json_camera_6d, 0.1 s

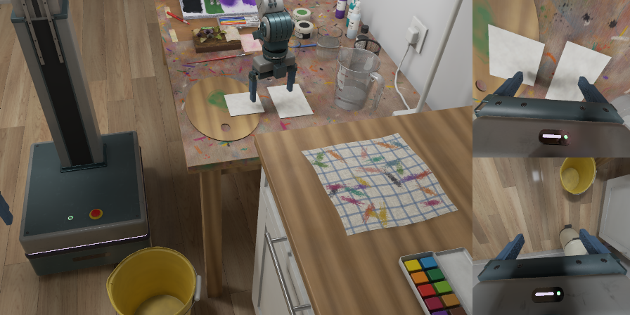R -496 125 908, 5 67 74, 98 -17 9, 110. L 102 -190 1386, -1 71 70, 90 -29 31, 110. Camera 1641, 2 -71 -70
{"right": {"position": [-0.496, 0.125, 0.908], "rotation": [-0.181, -0.721, 0.669, 0.982, -0.165, 0.087], "gripper": 0.110}, "left": {"position": [0.102, -0.190, 1.386], "rotation": [-0.429, -0.640, 0.637, 0.903, -0.293, 0.313], "gripper": 0.110}}

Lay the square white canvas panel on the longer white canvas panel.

{"right": {"position": [-0.496, 0.124, 0.908], "rotation": [-0.181, -0.721, 0.668, 0.982, -0.166, 0.087], "gripper": 0.110}, "left": {"position": [0.090, -0.187, 1.386], "rotation": [-0.607, -0.567, 0.557, 0.795, -0.420, 0.439], "gripper": 0.110}}
